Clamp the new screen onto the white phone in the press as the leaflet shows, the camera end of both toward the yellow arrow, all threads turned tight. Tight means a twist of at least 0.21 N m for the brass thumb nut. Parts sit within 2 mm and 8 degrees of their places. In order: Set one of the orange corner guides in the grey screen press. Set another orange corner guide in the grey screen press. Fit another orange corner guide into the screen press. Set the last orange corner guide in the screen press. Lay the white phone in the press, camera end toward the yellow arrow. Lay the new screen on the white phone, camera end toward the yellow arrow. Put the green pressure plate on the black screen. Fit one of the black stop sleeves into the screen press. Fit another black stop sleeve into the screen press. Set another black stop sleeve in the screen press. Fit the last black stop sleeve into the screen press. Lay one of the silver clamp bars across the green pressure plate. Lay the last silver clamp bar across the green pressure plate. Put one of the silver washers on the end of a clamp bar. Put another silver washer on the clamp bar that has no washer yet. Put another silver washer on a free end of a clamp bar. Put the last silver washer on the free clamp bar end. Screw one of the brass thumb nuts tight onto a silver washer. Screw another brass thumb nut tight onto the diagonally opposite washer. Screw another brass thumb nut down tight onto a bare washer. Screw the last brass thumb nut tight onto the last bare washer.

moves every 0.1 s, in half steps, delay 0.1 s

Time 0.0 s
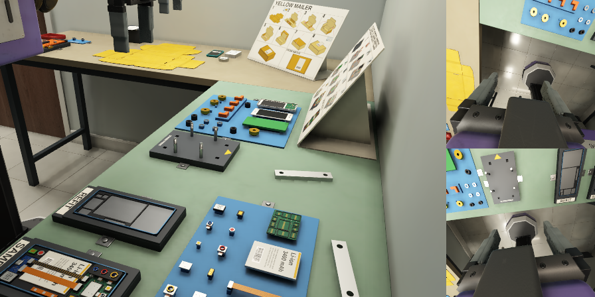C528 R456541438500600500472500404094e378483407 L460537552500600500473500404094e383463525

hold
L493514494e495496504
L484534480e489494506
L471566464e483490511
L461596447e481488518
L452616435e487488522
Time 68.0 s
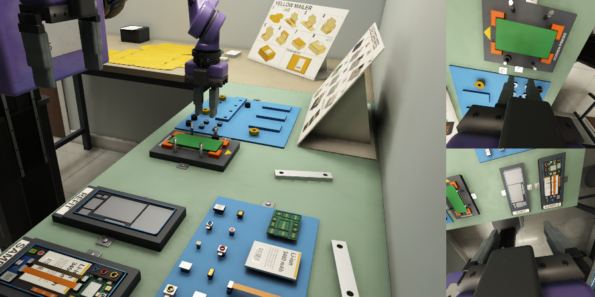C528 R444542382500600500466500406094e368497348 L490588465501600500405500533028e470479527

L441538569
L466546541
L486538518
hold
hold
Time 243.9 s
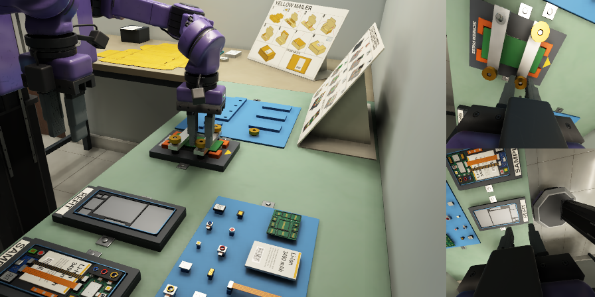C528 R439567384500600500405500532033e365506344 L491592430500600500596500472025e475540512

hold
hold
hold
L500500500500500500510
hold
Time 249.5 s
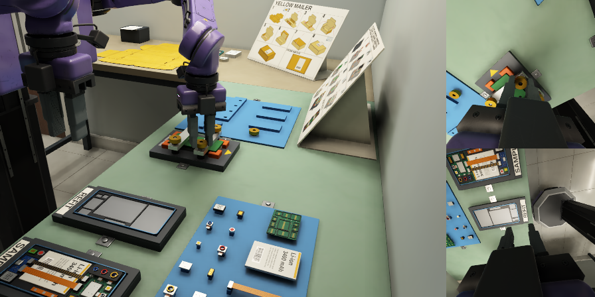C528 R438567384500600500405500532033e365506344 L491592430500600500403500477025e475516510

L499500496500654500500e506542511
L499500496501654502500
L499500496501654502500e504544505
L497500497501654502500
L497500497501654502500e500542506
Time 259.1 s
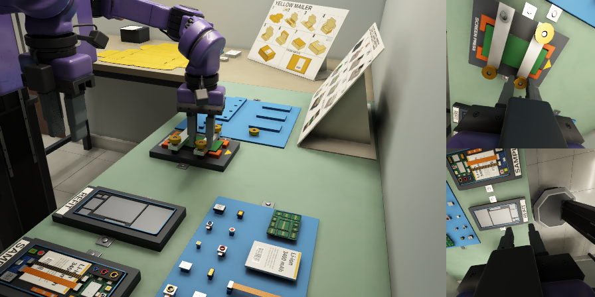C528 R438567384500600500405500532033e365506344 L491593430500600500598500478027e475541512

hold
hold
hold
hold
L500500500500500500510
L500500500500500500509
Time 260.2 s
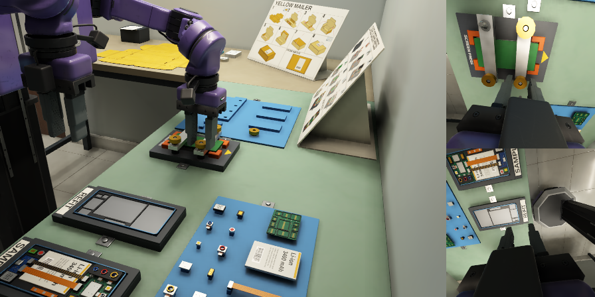C528 R438567384500600500405500532033e365506344 L491593430500600500592500460035e475542512

L500500500500378500500e505476502
L501500502500372500500
L501500502500370500500e505476502
L500498500500368500500
L500498500500368500500e504472499
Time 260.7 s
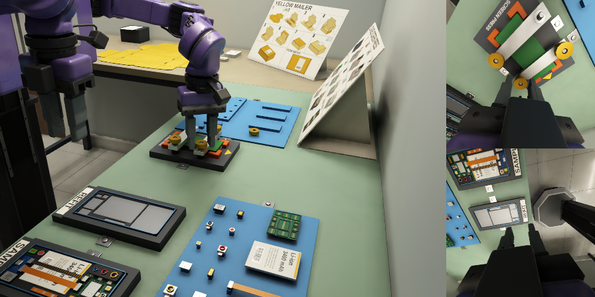C528 R438567384500600500405500532033e365506344 L491593430500600500592500540035e476537512

L500500500500388500500
L498500501500424500500
L500500500500460500465
hold
L500500500500494500500
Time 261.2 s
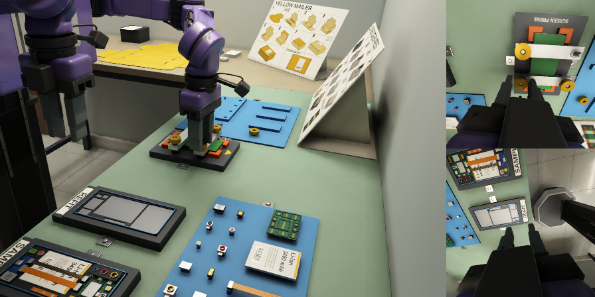C528 R438567384500600500405500532033e365506344 L491593430500600500543500590035e476532512

hold
L499500498500524500500e499510503
L499500498500570500500e497524499
L499500498500588500500
L499500498500568500500
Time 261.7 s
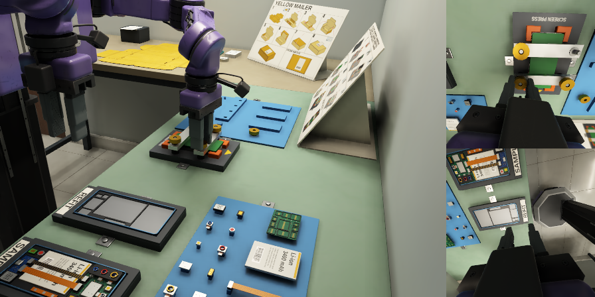C528 R438567384500600500405500532033e365506344 L491593430500600500553500585025e476534512

hold
hold
hold
hold
L498500501500536500500
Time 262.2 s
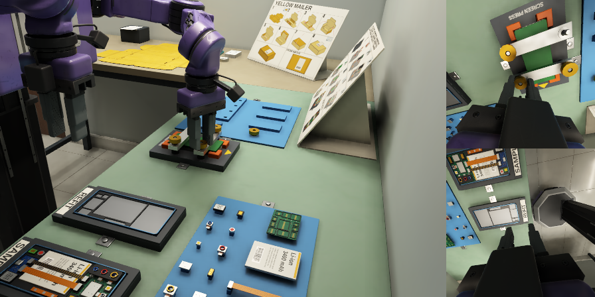C528 R438567384500600500405500532033e365506344 L491593430500600500575499566026e476535512

L498500501500564500500e498516501
L497500499500560500500
L499500498498536501500
hold
hold
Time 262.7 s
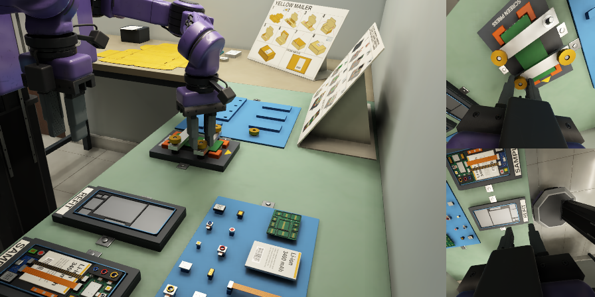C528 R439567384500600500405500532033e365506344 L491593430501600500591499542027e476537512

hold
hold
L499500498500532500500
L499500498500560500500e497514499
L498500501500558500500
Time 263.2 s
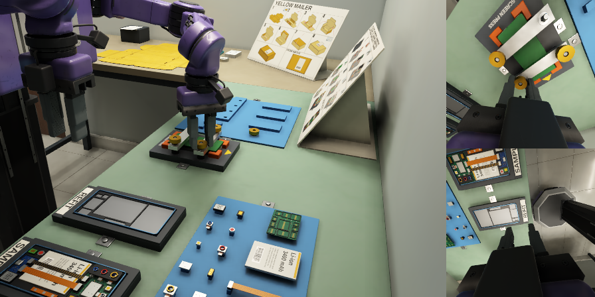C528 R438567384500600500405500532033e365506344 L491593430501600500595500532026e476538513

L498500501
L498500501500514500500
hold
hold
hold
L498500501501538502500
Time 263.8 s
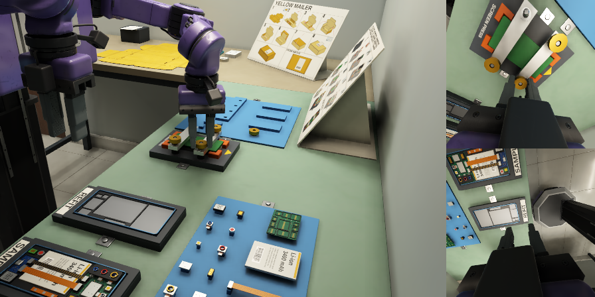C528 R439567384500600500405500532033e365506344 L491593430501600500599499514025e476539513

L498500501501564502500e497514497
L500500500500562500500
L500500500500538500500
hold
hold
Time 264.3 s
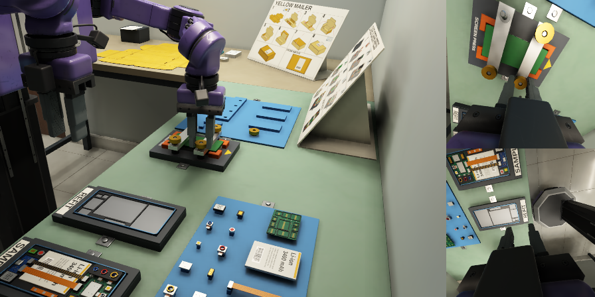C528 R438567384500600500405500532033e365506344 L491593430500600500599500485027e475541512

hold
hold
L500500500500502500510
hold
hold
L500500500500500500500
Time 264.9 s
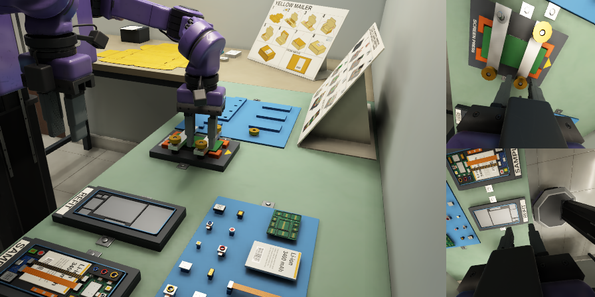C528 R438567384500600500405500532033e365506344 L491593430500600500598500482037e475541512

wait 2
L501480504500490500500
L505466507500474500500
L513464517500440500500e509468514
L521474526500408500500e510470522
L527488532500384500500e511470528
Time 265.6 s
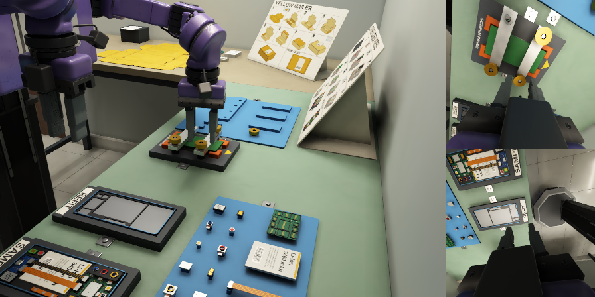C528 R438567384500600500405500532033e365506344 L492589431500600500600500496037e476538513

L531494535500372500500e509474531
L531498535500368500500e509470529
L531500535500366500500e507472529
L531500535500366500500e507468525
L531500537500366500500e505470530
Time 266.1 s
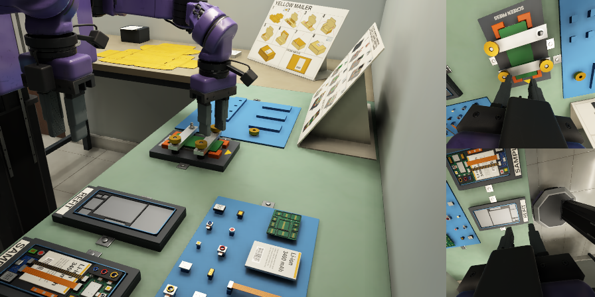C528 R438567384500600500405500532033e365506344 L498587438500600500565500576037e478532519

L531500535500368500500e504468528
L531498537500368500500e503472525
L529500536500368500500e502472523
L531498535500366500500e501470521
L531500535500366500500e500468522
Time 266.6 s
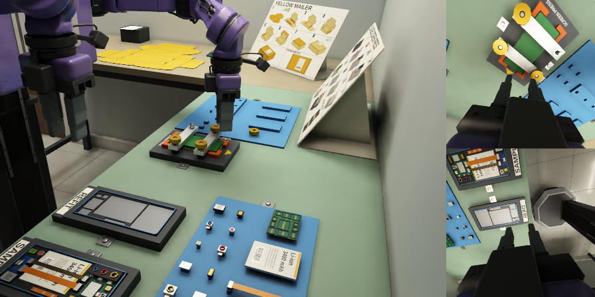C528 R438567384500600500405500532033e365506344 L504587446500600500474500596037e479526525

L531500535500366500500e499468520
L531500535500368500500e498470518
L531498535500368500500e498474518
L531500537500368500500e497472516
L531498535500368500500e497472514
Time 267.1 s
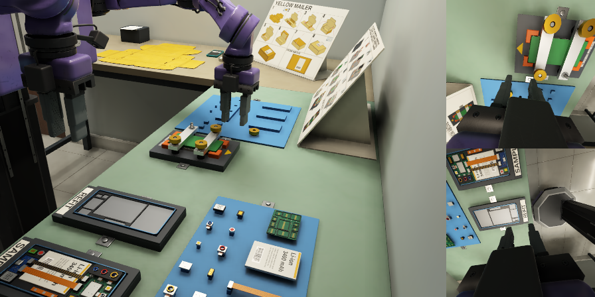C528 R438567384500600500405500532033e365506344 L511587453500600500405500532037e479519529

L531500535500366500500e496472512
L529500536500366500500e496474512
L531500535500366500500e494474513
L531498535500368500500e495474508
L531498535500368500500e495476508
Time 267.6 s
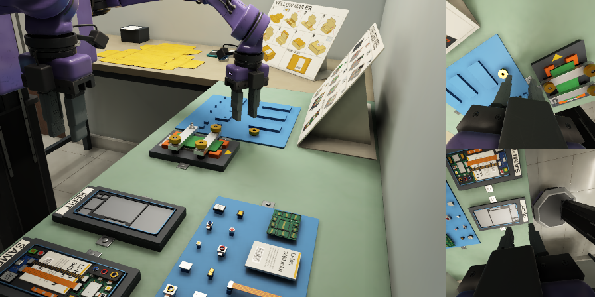C528 R438567384500600500405500532033e365506344 L517587461500600500420500440037e478513532

L531500535500370500500
L528512534500378500500
L524524529500392500500
L516538520500424500500
L509542512500456500500e503514497
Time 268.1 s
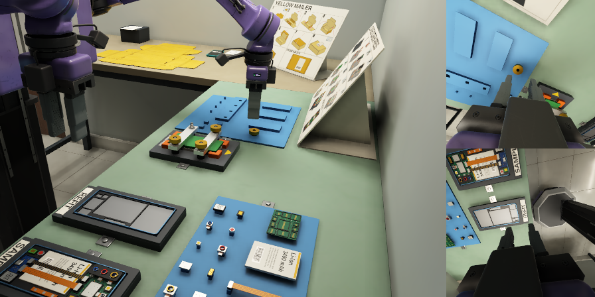C528 R438567384500600500405500532033e365506344 L523589468500600500500500400037e477509533

L504534505e504518499
hold
hold
hold
hold
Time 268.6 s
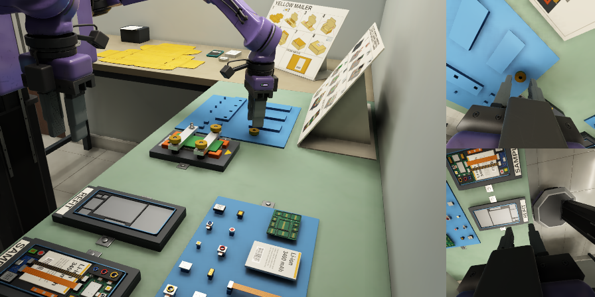C528 R438567384500600500405500532033e365506344 L524595469500600500519500402037e477511532

L498514501
L498528501
L497536499
L499532498
L499522498
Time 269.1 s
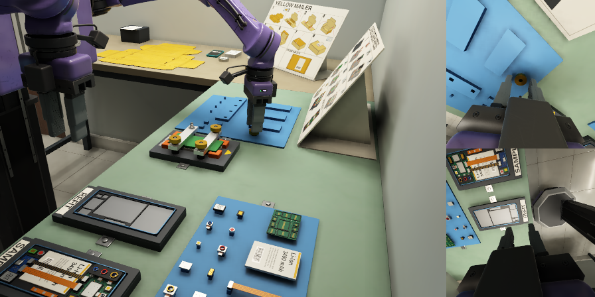C528 R438567384500600500405500532033e365506344 L524599469500600500519500402037e478512532

hold
hold
L498500501499500498463
hold
hold
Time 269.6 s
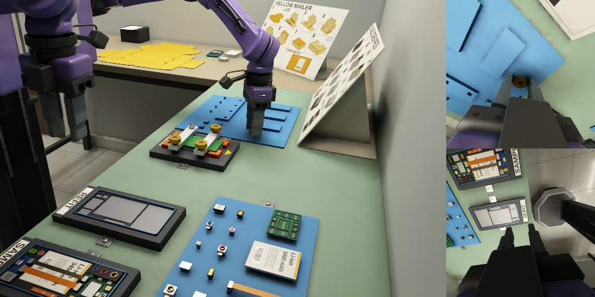C528 R438567384500600500405500532033e365506344 L524601469500600500519500402027e478514531

hold
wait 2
L500476500
L500452500500498500500e495480510
L490430497500488500500e492464514
L476422494501472502500e488454513
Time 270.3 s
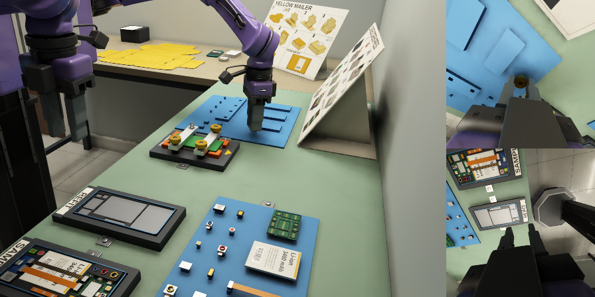C528 R439567384500600500405500532033e365506344 L524597469501600500519500402027e478512532

L450440487501442502500e483442506
L426464479501416502500e478436500
L407486473500394500500e476432488
L397494471500382500500e470428477
L391498471500376500500
